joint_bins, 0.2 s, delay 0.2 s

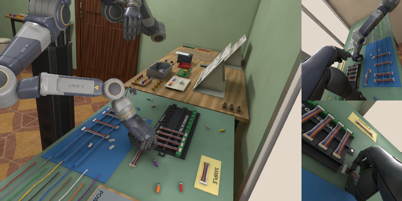R joints 77 54 -110 106 23 -56 48, 465 -248 9, 2 0 -100, 100 -2 2, 3, tips 18 35 106, 19 60 108, 7 45 63, -10 43 56, -22 42 51. L joints 47 75 -43 144 95 -84 27, 249 40 319, 10 -24 -97, -37 89 -26, 96, tips 15 12 123, 21 -106 124, 4 -106 125, -13 -107 122, -28 -104 102. Torso joints 583. Base. Camera 633 -815 490, -24 87 -44, 94 33 12

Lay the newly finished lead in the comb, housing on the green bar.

128 132 133 134 133 122 127 0 128 128 128 128 128 128 128 128 128 128 128 128 128 128 128 128 128 128 128 128 128 128 255 128 128 128 128 128 128 128 128 128 128 128 128 128 128 128 128 128 128 128
